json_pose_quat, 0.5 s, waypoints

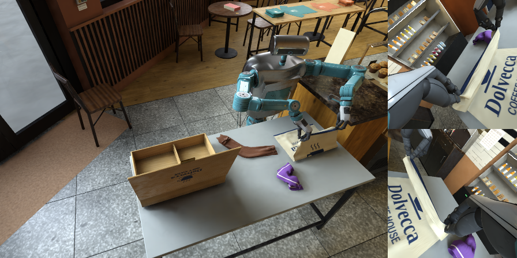R 548 -88 154, 4 2 -100, 90 42 4, 0, tips 13 37 125, 23 49 125, 5 53 126. L 550 176 154, 4 -2 -100, -91 42 -5, 0, tips 14 -39 125, 24 -48 125, 5 -50 126. Base. Camera 1227 -977 1162, -67 22 -70, 33 95 -2
{"right": {"position": [0.548, -0.088, 0.154], "rotation": [0.011, 0.536, 0.844, 0.017], "gripper": 0.000, "thumb": [0.013, 0.037, 0.125], "index": [0.023, 0.049, 0.125], "middle": [0.005, 0.053, 0.126]}, "left": {"position": [0.550, 0.176, 0.154], "rotation": [0.012, -0.538, 0.842, -0.020], "gripper": 0.000, "thumb": [0.014, -0.039, 0.125], "index": [0.024, -0.048, 0.125], "middle": [0.005, -0.050, 0.126]}, "base": [0.000, 0.000, 0.000]}

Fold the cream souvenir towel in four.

{"right": {"position": [0.507, -0.088, 0.135], "rotation": [0.002, 0.537, 0.844, 0.004], "thumb": [0.017, 0.063, 0.116], "index": [0.020, 0.036, 0.119], "middle": [0.005, 0.044, 0.122]}, "left": {"position": [0.507, 0.176, 0.136], "rotation": [0.000, -0.539, 0.842, -0.003], "thumb": [0.017, -0.061, 0.117], "index": [0.019, -0.034, 0.119], "middle": [0.005, -0.043, 0.122]}}
